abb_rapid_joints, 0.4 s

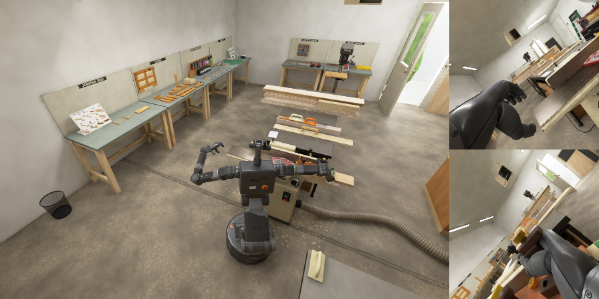R joints 54 99 -108 65 73 76 125, 331 -688 961, 75 65 12, 64 -76 12, 0, tips 16 50 119, 22 53 125, 5 42 120, -13 47 122, -27 53 108. L joints 24 63 1 108 107 -49 -34, 496 293 1012, 43 -45 -78, -54 56 -62, 58, tips 15 -10 124, 21 -83 125, 4 -83 125, -12 -84 121, -28 -85 110. Torso joints 230. Base. Camera -1240 303 2289, 80 -2 -59, -4 -100 -1
T_ROB_R: MoveAbsJ [54.2,99.2,-108.2,64.9,72.7,76.0,125.1], vmax, fine, tool0;
T_ROB_R: g_MoveTo 0.0;
T_ROB_R: Set_thumb [15.8,50.1,119.0];
T_ROB_R: Set_index [21.7,52.6,125.4];
T_ROB_R: Set_middle [4.8,41.9,120.1];
T_ROB_R: Set_ring [-12.6,46.8,121.9];
T_ROB_R: Set_little [-27.3,52.7,108.4];
T_ROB_L: MoveAbsJ [23.6,63.1,1.1,108.4,107.5,-49.4,-34.0], vmax, fine, tool0;
T_ROB_L: g_MoveTo 57.7;
T_ROB_L: Set_thumb [14.9,-10.2,124.3];
T_ROB_L: Set_index [21.1,-82.9,125.1];
T_ROB_L: Set_middle [4.2,-82.8,125.5];
T_ROB_L: Set_ring [-12.0,-83.6,121.2];
T_ROB_L: Set_little [-27.9,-85.0,109.6];
Set_torso [230.1];
Set_base [0.0,0.0,0.0];

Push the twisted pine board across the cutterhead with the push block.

T_ROB_R: MoveAbsJ [55.5,99.6,-106.0,77.6,75.7,71.1,117.4], vmax, fine, tool0;
T_ROB_R: Set_thumb [22.7,86.6,91.8];
T_ROB_R: Set_index [18.4,23.4,107.8];
T_ROB_R: Set_middle [5.1,37.3,117.2];
T_ROB_R: Set_little [-27.3,51.7,108.4];
T_ROB_L: MoveAbsJ [23.9,63.1,0.9,108.3,107.4,-49.4,-33.8], vmax, fine, tool0;
T_ROB_L: Set_thumb [14.8,-10.4,124.3];
T_ROB_L: Set_middle [4.2,-82.9,125.7];
T_ROB_L: Set_ring [-12.0,-83.9,121.9];
Set_base [0.1,0.1,0.0];
